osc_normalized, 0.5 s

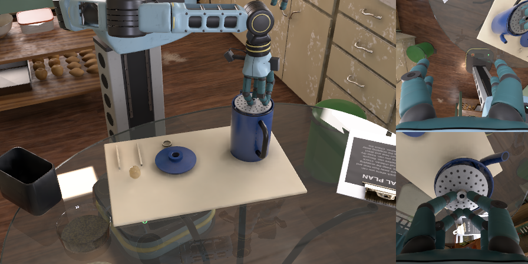R 518 67 950, 9 5 -100, -48 88 0, 16, tips 19 -16 131, 19 16 131, -19 8 131, -19 -5 131. L 393 292 1133, 0 0 -100, 0 -100 0, 112, tips 19 66 131, 19 -66 131, -19 -66 131, -19 66 131. Camera 1269 -639 1614, -66 45 -60, 57 82 0

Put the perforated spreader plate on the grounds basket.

[-0.001, 0.000, -0.078, 0.000, 0.000, 0.000, 0.99, 0.000, 0.000, 0.000, 0.000, 0.000, 0.000, 0.000, 0.000, 0.000, 0.000, 0.000, 0.000, 0.000, 0.000, 0.000, 0.000, 0.000, 0.000, -1.00, 0.000, 0.000, 0.000, 0.000, 0.000, 0.000, 0.000, 0.000, 0.000, 0.000, 0.000, 0.000]
